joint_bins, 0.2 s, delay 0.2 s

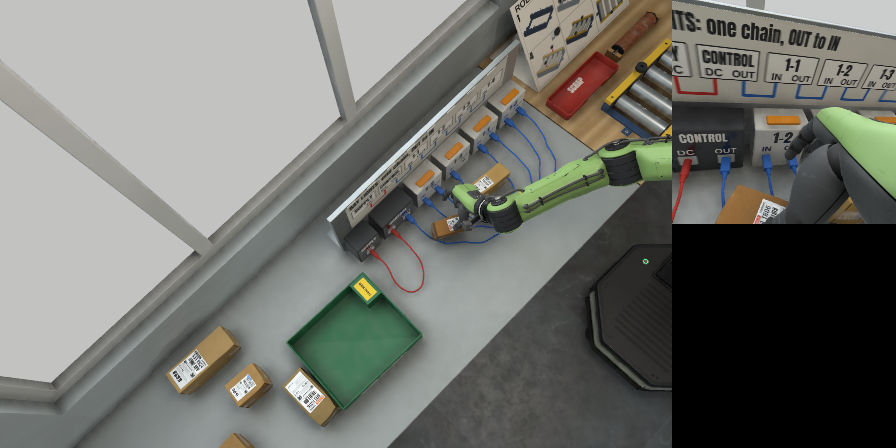R joints 17 44 64 -77 112, 463 -646 130, 33 -18 -93, -46 -89 1, 50, tips 14 3 125, 15 91 126, 7 44 74, -10 40 66. Torso joints 815. Base. Camera 897 -294 1621, -12 -34 -93, -73 67 -15

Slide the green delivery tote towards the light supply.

127 129 130 131 117 104 128 135 128 128 121 128 128 128 128 128 128 128 128 128 128 128
